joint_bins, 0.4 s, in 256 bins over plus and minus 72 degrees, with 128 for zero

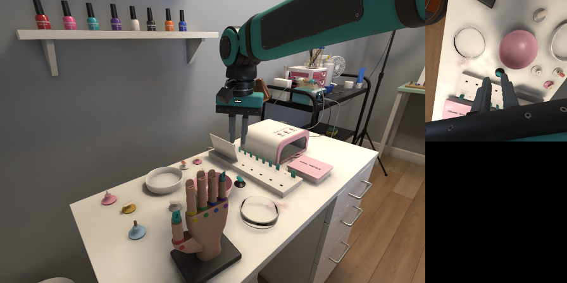R joints 15 16 86 0 77 43, 794 -198 195, 0 1 -100, 85 53 0, 18. Camera 440 208 435, 68 -60 -42, -67 -74 -1

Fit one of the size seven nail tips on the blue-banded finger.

135 141 114 128 129 84 41
